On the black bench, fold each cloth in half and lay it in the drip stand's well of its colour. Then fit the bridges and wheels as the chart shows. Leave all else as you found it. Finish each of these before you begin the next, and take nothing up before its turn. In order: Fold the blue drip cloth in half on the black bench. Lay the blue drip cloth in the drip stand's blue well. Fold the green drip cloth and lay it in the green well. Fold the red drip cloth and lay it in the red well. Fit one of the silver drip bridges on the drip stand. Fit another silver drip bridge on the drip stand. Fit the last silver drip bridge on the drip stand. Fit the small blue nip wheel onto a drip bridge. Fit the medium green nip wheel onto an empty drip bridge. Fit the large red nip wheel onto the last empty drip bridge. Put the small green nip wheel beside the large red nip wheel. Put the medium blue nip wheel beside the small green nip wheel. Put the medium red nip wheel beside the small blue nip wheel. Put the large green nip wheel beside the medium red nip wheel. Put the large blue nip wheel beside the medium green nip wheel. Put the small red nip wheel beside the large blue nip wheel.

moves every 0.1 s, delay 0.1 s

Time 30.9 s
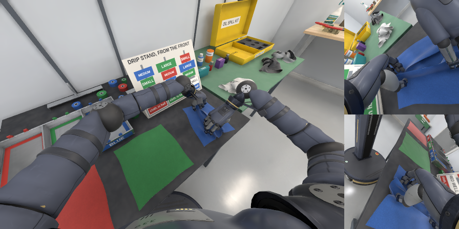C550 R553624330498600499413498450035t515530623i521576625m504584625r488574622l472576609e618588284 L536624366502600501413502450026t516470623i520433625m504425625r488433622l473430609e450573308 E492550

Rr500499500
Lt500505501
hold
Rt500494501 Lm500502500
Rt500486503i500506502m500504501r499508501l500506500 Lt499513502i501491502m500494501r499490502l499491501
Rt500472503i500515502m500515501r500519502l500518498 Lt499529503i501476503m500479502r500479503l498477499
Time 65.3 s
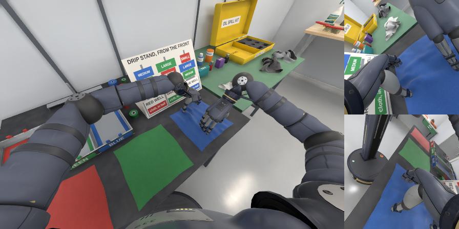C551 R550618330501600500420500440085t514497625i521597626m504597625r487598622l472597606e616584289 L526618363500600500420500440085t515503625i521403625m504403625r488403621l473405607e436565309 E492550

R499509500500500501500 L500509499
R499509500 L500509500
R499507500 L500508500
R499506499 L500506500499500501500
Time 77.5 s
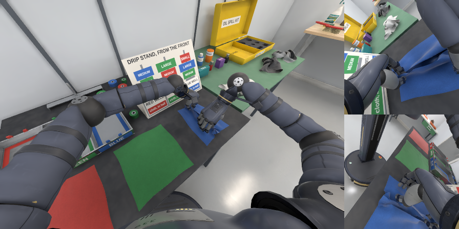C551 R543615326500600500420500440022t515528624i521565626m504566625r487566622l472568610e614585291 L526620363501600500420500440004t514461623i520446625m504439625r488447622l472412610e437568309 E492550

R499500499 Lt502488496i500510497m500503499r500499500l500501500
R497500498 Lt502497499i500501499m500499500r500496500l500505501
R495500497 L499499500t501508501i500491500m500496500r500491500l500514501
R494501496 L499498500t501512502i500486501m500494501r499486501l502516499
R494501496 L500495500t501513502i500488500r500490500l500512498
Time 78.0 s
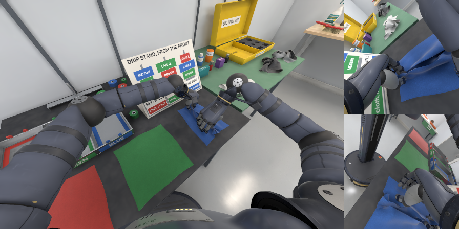C551 R541616325500600500420500440022t515528624i521565626m504566625r487566622l472568610e614586291 L526620363501600500420501440014t515466623i521439626m504436625r488439622l473426611e436567309 E492550

R495501497 L500492499t500507501i500494499l499504498
R497500498 L500490499t500502500i500499499l499501499
R497500498 L500490500
L500490500
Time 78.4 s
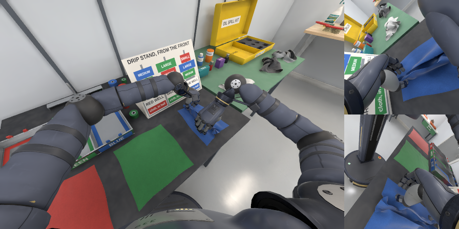C551 R540616324500600500420500440022t515528624i521565626m504566625r487566622l472568610e613586291 L526616363501600500420500440025t515473624i521433625m504434625r488434622l472431609e436566309 E492550

R498501499 L500492500i500501500
R498501498 L499495500
R497501498
R497500499 L497500498
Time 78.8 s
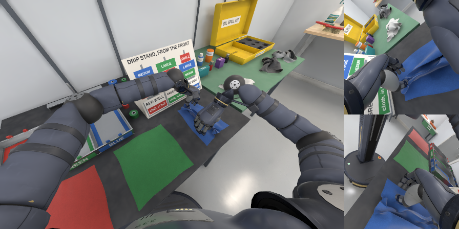C551 R539616324500600500420500440022t515528624i521565626m504566625r487566622l472568610e613587292 L526613362501600500420501440024t515473624i521434625m504434625r488434622l472431609e436564309 E492550

R498500499 L496501497
R498500498 L494501496
R498500498 L494501494
R498500499 L493501493
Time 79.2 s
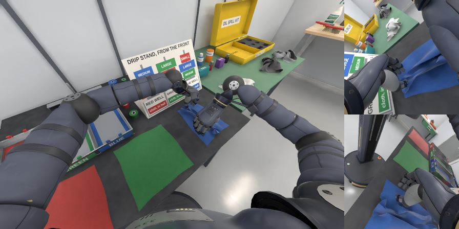C551 R538616323500600500420500440022t515528624i521565626m504566625r487566622l472568610e612587292 L523614361501600500420501440024t515473624i521434625m504434625r488434622l472431609e433565309 E492550

R498501499 L492502493
L492502494
R499500499 L493503494
L495502495e493498499
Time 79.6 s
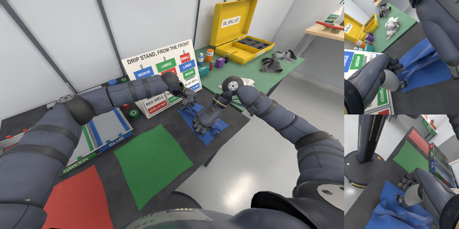C551 R537617323500600500420500440022t515528624i521565626m504566625r487566622l472568610e612587292 L520615358501600500420501440024t515473624i521434625m504434625r488434622l472431609e429565308 E492550

R499500500 L496501497500500501500
hold
R500500500
hold
hold
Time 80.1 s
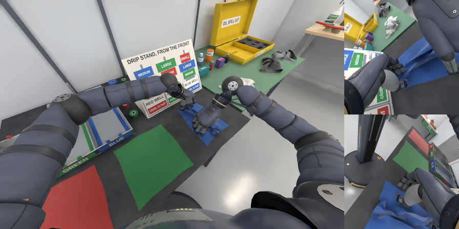C551 R537617323500600500420500440022t515528624i521565626m504566625r487566622l472568610e612587292 L519615357500600500420500440024t515473624i521434625m504434625r488434622l472431609e427565308 E492550

R500502500t500505500i500495500m500495500r500495500l500495500 L500502498t500496500i500505500m500505500r500505500l500505500
R500504500 L500505497
R500506499 L500508495t500496500i500505500m500505500r500505500l500505500
R501507499t501505499i500497499m500499500 L501509494t499500500i500501500m500501500
R501508499t500501500i500500499m500499500 L501510493t500495499i500503499m500502499r500506500l500506500
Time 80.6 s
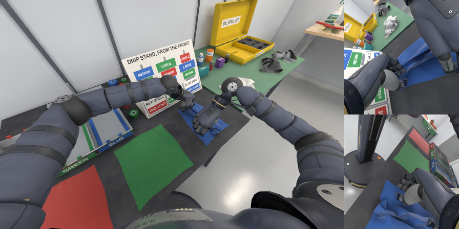C551 R537619323500600500420500440013t515533624i521560626m504561625r487561622l472563610e612588291 L519618356500600500420500440015t515469624i521439625m504439625r488439622l472437609e427566308 E492550

R501508499t500503499i500498499 L501510493500501499500t500498500i500501500m500501500r499500500l500501500
R500507500t501507498i500496499m500498499 L501509494t501496499i500503499m500502499r500505500l500505500
R500506500t501509497i500495499m500498499 L500507495t501492498i500505499m500503499
R500505500t501506498 L500505497t500500501i500499500m500499500r500498500l500498500
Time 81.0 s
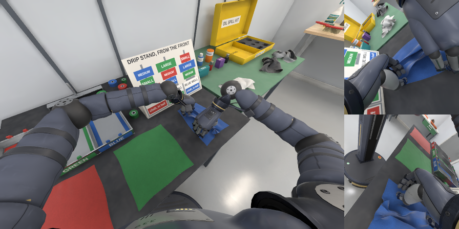C551 R537622322500600500420500440005t516538623i521557624m504560625r487561622l472563610e613589290 L520622353501600500420501440010t515466624i521441625m504440625r487442622l472441609e426569307 E492550

R500503500t499494502i500504501m500501501 L500504498m500499501
hold
L500501499i500498501
R500500499
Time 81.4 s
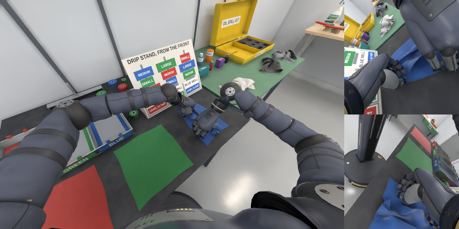C551 R537623323500600500420500440007t515537623i521558625m504560625r487561622l472563610e612589290 L520623352501600500420501440010t515466625i521441625m504440625r487440622l472438609e426569307 E492550

Li500498501
hold
R500501500 L500502500i500497501
R500502500
R500503500 Li500496501m501499500
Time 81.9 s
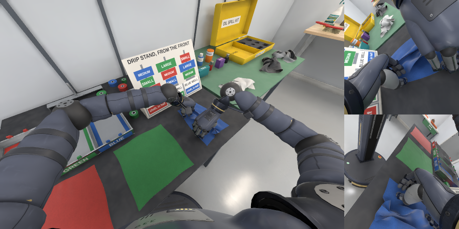C551 R538623322500600500420500440011t515534624i521560625m504560625r487561622l472563610e613589290 L520623352501600500420501440011t515467625i521441625m504440625r487439622l472438609e426569307 E492550

R500503501
L500503500i501496501
Rm499501500 Li501496501
Rt500499500 L500503501499500501500
Ri500501501 Li500496501
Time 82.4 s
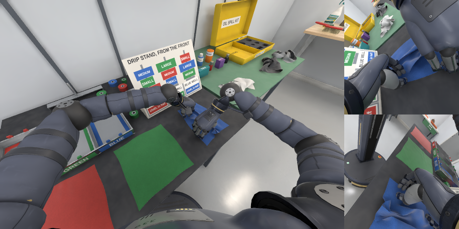C551 R538624323500600500420500440011t515534624i521560625m504560625r487561622l472563610e613589290 L520623352501600500420501440012t515467625i521441625m505439625r487439622l472438609e426570307 E492550

Rt500499501 Li500495501m499500500
Ri500502501
hold
R501503501
R500503500 L500503500
R498503499 L496503498i501495502
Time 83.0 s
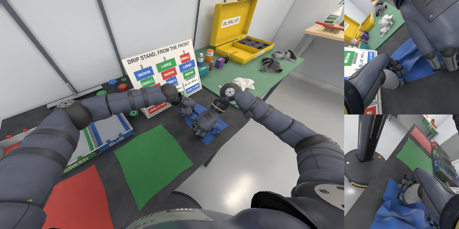C551 R538623323500600500420500440011t515534625i521560625m503561625r487561622l472563610e613589290 L520623352500600500420500440012t515467625i521440625m504440625r487439622l472438609e426570307 E492550

R495503497 L493503496
R493502495i500503501 L490504495
R492503494t500501499 L489504494m500501500
R492503494 L489505494i500502500
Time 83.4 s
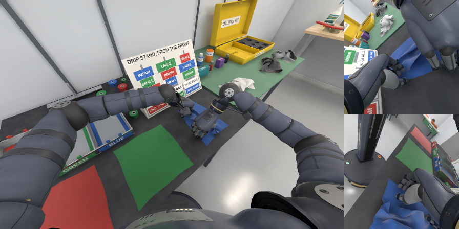C551 R536623321500600500420501440017t515528626i521560626m503561625r487561622l472563610e612590290 L517623351501600500420501440015t515466625i522434627m504438625r487439622l472438609e422570306 E492550

R491503494t501507498 L489504494i499504499
R491503494t501509498i500500499 L488504493i499507498
R491502494t501511498i500499499 L488505494i499509498
R492502494t501511497 L488504494i499509498
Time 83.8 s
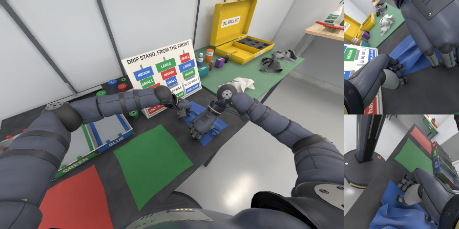C551 R533623319501600501420501440018t515528625i521561626m503561625r487561622l472563610e611591291 L513623348501600500420501440015t515467625i521433627m504440625r487439622l472438609e418570305 E492550

R492502494t501507498r500498500l500498500 L488504494i499510498
R492502494t501506499i500497500m501499500r500495500l500494500 L489503494
R492502495t500506498i500497499m501498499 L489503494i500506498
R492502495t500508498i500497499 L489503494
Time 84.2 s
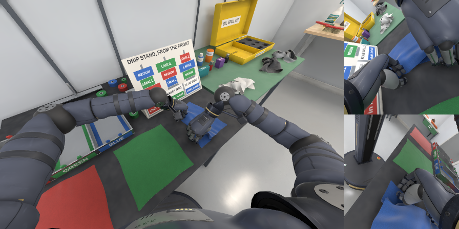C551 R530624317500600500420500440010t516534624i521559625m504560625r487558622l472560610e609592291 L509623346500600500420500440011t515466625i521441625m504440625r487439622l472438609e413570303 E492550

R492502494t499499500i500502500m500501500r500504500l501504499 L489502494m501500500
R493502495 L489503494t500501500
R493502495t500495502l500505500 L489503494i500497501
R492502495t500497502 L490502494i500496501m500501500
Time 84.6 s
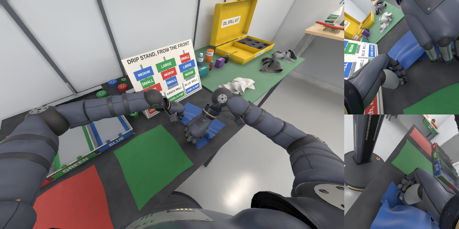C551 R527624315500600500420501440012t515533624i521559625m504560625r487560622l473562609e608593292 L505624343500600500420500440007t516463624i521444624m505439625r487439622l472438609e409570301 E492550

R492502495t500500501 L490502495t499504500
R492503495t500504500 L490503495t499505501
R492503495t500508499 L489503494
R491503494t500512498 L489503494t499504501i500501500
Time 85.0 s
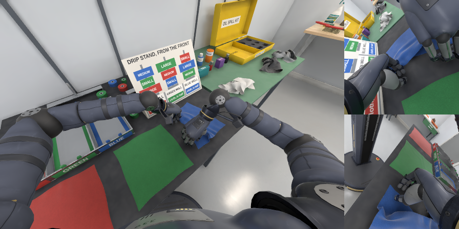C551 R524623313501600501420501440023t515522627i521560625m504561625r487561622l472563609e607594293 L501623341500600500420500440013t515466624i521438626m504440625r487439622l472438609e405570299 E492550

R491502494t500515497 L489503494
R491502494t500517496 L489503494
R492502494t501516496 L489503494i500503499
R495502496t501512496 L492503496i500504499
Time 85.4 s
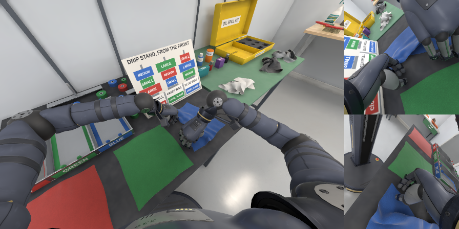C551 R521623311501600501420501440015t514530625i521560625m504561625r487561622l472563609e605595293 L498623339500600500420500440014t515468625i521437626m504440625r487439622l472438609e402570297 E492550

R498501499 Li500504499
Rt501503499 Li500503500
Rt500494502i500501501 Li501500500
R500499501t500488503i500506501m500504501r500504500l500504500 L499502499500500500500t499508501i500495501m499496500r500497500l500496500
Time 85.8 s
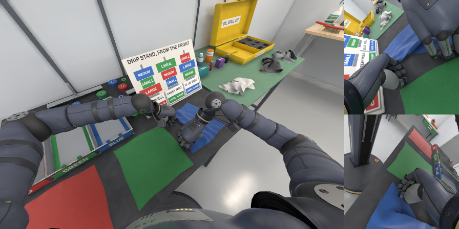C551 R520624309500600500420500440003t515542622i521559625m504561625r487561622l472563609e605595293 L496623338500600500420500440010t515466624i521441625m504440625r487439622l472438609e401570296 E492550

R500494501 L499497499t499509500i500493500m499494500r500496500
R501488501m500503500 L499490500t499510500
R503482501t500497500i500501500 L500482500t500503500i500497500m500498500
R504479502 L501479500t501498500i500499500
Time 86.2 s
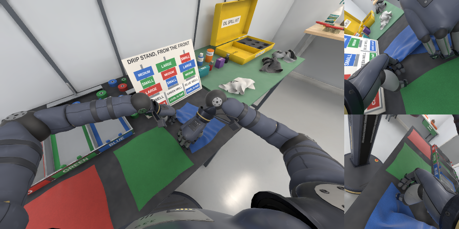C551 R521620310500600500420500440019t515530624i521565626m504564625r487565622l472567609e605593294 L496621338500600500420500440024t514474624i521435625m503435625r487435622l472434609e400568296 E492550

R506483503 L501484500500502500500i500501500l501499500
R507489505 L501492499500504500500t501497500m500501500
R509492507 L502495500500504500500
R511493508 L503496499500504500500
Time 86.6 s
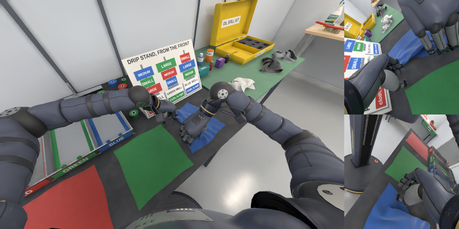C551 R523613312500600500420500440020t515530624i521565626m504564625r487565622l472567609e607590295 L496615337500600500418500443021t515471624i521436625m504435625r487435622l473433609e400566297 E492550

R513494509 L505497498500504500500
R515494510 L506497497500505500500
R517495512 L506497496500505500500
R518495513 L507498496500504500500
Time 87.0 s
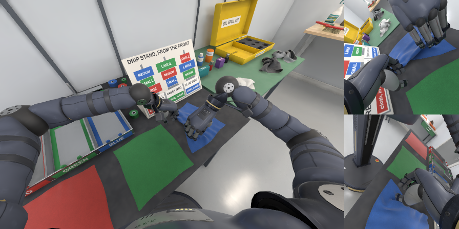C551 R528611315500600500420500440020t515530624i521565626m504564625r487565622l472567609e609588295 L498614337500600500414500448020t515471624i521436625m504436625r487435622l473433609e401565298 E492550

R520496515 L508498496500504500500
R522496516 L509498496500504500500
R524497518 L511498495500505500500
R525497519 L511499494500505500500
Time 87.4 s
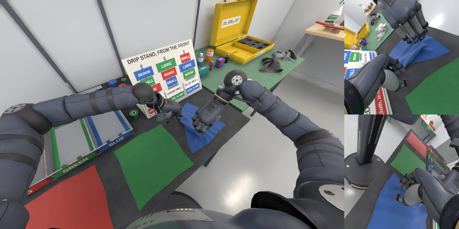C551 R539609323500600500420500440020t515530624i521565626m504564625r487565622l472567609e613585293 L502613335500600500411500455020t515471624i521436625m504436625r487435622l473433609e405565300 E492550

R527498520 L512499494500504500500
R529499521 L512500494500504500500e509497505
R528499520 L512500494500504500500
R525499518 L511499494500504500500
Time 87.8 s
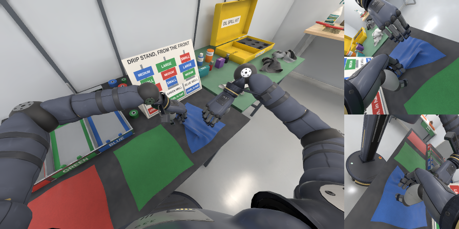C551 R549608330500600500420500440020t515530624i521565626m504564625r487565622l472567609e615582292 L506612332500600500408500460020t515471624i521436625m504436625r487435622l473433609e407565301 E492550

R519499514 L509500495
R513500511 L506500497500501500500
R507500506 L503500498500501500500
hold
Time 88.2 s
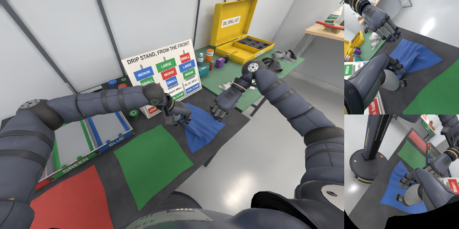C551 R558608337500600500420500440020t515530624i521565626m504564625r487565622l472567609e615581292 L511612330500600500407499464020t515471624i521436625m504436625r487435622l473433609e411565303 E492550

hold
hold
R494500506500503500500t500495500i500504500m500505500r500505500l500505500 L501500499
R488500512500507500500 L502500498500501500500
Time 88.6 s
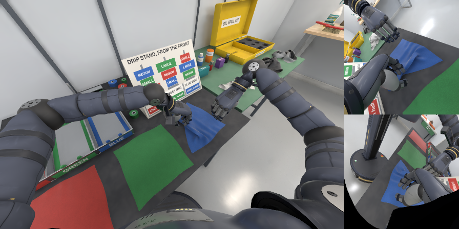C551 R558608338500600500420500440020t515530624i521565626m504564625r487565622l472567609e615581293 L511612330500600500407500464020t515471624i521436625m504436625r487435622l473433609e411565303 E492550

R482501519500512500500i500504500 L503500497500502501500
R479501524501515499500 L504500496500503502500
R478501524501517499500 L504500496499503502500
R479501523500517499500 L504501496499503502500
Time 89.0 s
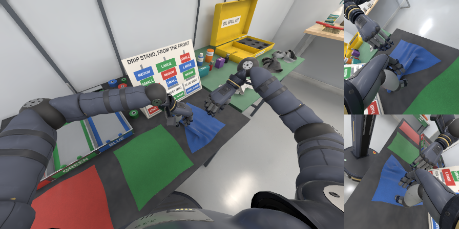C551 R550608347501600500410501456029t515525624i521569626m504569625r487570622l472572609e609583298 L512612329498600500406498467020t515471624i521436625m504436625r487435622l473433609e413564304 E492550

R480502521500517499500 L504501496500503502500
R481502520501516500500 L503501496500503502500
R484503518501516500500 L503501497499503502500
R485503516501517499500 L503501497499503501500
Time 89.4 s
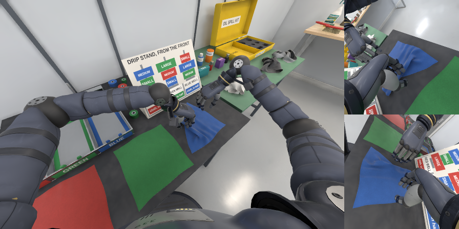C551 R542609356502600499402502481029t515525624i521569626m504569625r487570622l472572609e604584302 L514613327495600499404495472020t515471624i521436625m504436625r487435622l473433609e415564305 E492550

R487504514501517499500 L503501497500502501500
R487504513501516499500e498500502 L502502497500502502500
R489505511500516499500 L502502498499503502500
R492505509500517500500 L502502498499503502500
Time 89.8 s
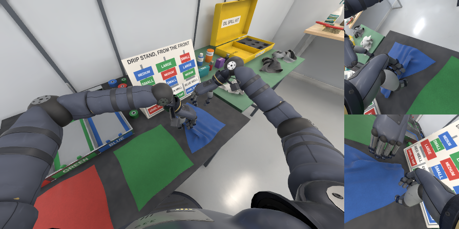C551 R536611362504600499400504506029t515525624i521569626m504569625r487570622l472572609e602584303 L515613326492600499403492475020t515471624i521436625m504436625r487435622l473433609e417563306 E492550

R493506507501517500500 L502502499500503502500
R495507506501516499500 L501503499500503501500
R497508504500515499500 L501503499500502501500
R498509502500514499500 L501505499499502501500
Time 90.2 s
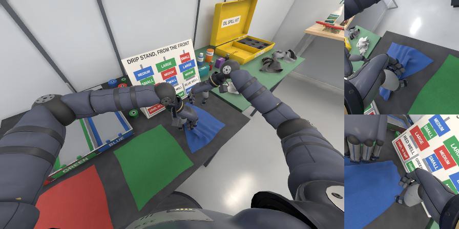C551 R533614365504600498405505531029t515525624i521569626m504569625r487570622l472572609e602586302 L515615326490599498403490480020t515471624i521436625m504436625r487435622l473433609e419564306 E492550

R499513500501509500500 L501511500
R500518500 L500517500500501501500
R500517500500500500500 L500516500
R499512500 L500512500
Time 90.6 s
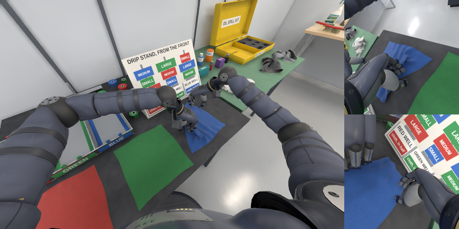C551 R533620366504600498409505541029t515525624i521569626m504569625r487570622l472572609e603589300 L515620325488599498402488482020t515471624i521436625m504436625r487435622l473433609e420567306 E492550

R499506500 L499507500
R500502500
hold
hold
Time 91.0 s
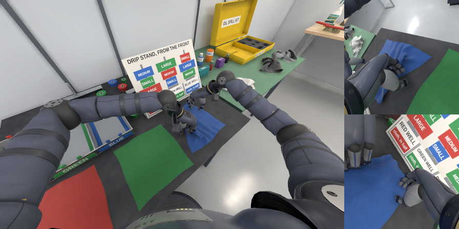C551 R533623366505600498409505541029t515525624i521569626m504569625r487570622l472572609e603589300 L515622326488599498402488482020t515471624i521436625m504436625r487435622l473433609e420568306 E492550

hold
R500500499 L500501500
R500501499
R500502500 L500502499
R500503500
R500503500
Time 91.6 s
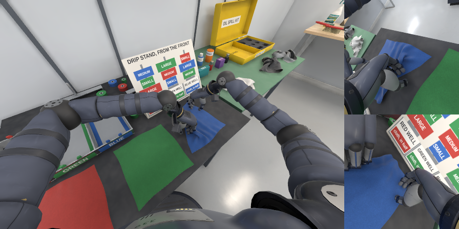C551 R533623366505600498409505541029t515525624i521569625m504569625r487570622l472572609e603589299 L515623326488599498402488482020t515471624i521436625m504436625r487435622l473433609e420568306 E492550

L499502500
R501504500
Lm501500500
Ri500501500 L500502500
hold
Li500499501
Ri500502500 Lm500499500
R501503500 L499502500
R504503501 L498502499
R508503503i500501501 L496502499
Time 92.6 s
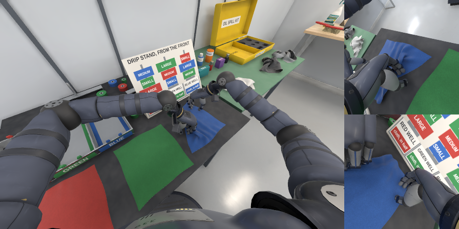C551 R533623366504600499409504540030t515525624i521569625m504569625r487570622l472572609e603590299 L515623326489599498402489482020t515471624i521436626m505435625r487435622l473433609e420568306 E492550

R511503504m500500501 L495502499i501499500
R511503504 L495502498
R511504504 L495502498i501502499
R512504504i499496500 L495502499i500503499
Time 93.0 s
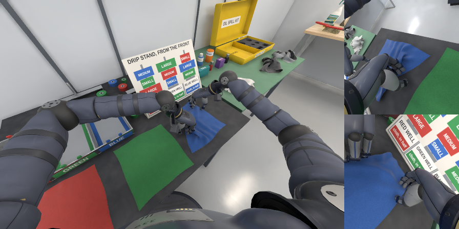C551 R537623367504600499409504540032t515525624i522573626m504570626r487570622l472572609e605589299 L514622325489599498402489482022t515471624i521433626m505435625r487435622l473433609e418568305 E492550

R512503504 L495502500
R512504504i499495499m499499499 L495502499i500504499
R512504504i499494499 L495502499
R512503504 L495502499i500504499
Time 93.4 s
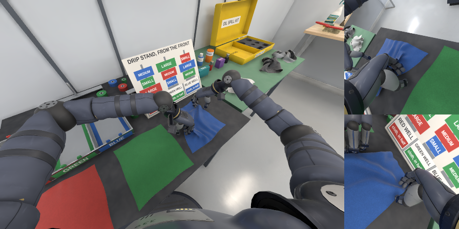C551 R540623368504600499409504540031t515525624i521572626m504570626r487570622l472572609e605588298 L512623325489599498402489482021t515471624i521434626m505435625r487435622l473433609e416568305 E492550

R511503504i499494499 L495502500
R511503504 L495502500i499503500
R511503503i500496499m501500500 L495502499m499501500
R511503503 L495502499
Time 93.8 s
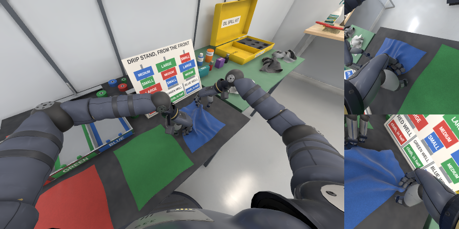C551 R545623370504600499409504540029t515525624i520568625m503569625r487570622l472572609e607588298 L510623324489599498402489482021t515471624i521435625m505435625r487435622l473433609e414568304 E492550

R511503504 L495502499
R511503504 L494502499i500504499
R511503504m500500501 L494502499
R511503504i500499500 L495502500
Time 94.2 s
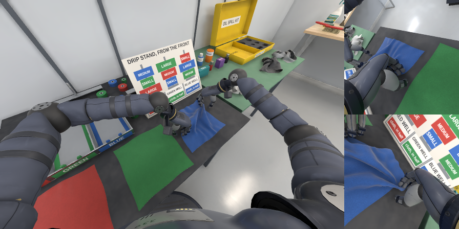C551 R549623371504600499409504540029t515525624i521568625m504569625r487570622l472572609e607587297 L508623323489599498402489482020t515471624i521436626m504436625r487435622l473433609e412568303 E492550

R511503504m499500501 L495502500
R511504503i500501500 L496501499
R508504502i500502500 L497501500
Ri500502500
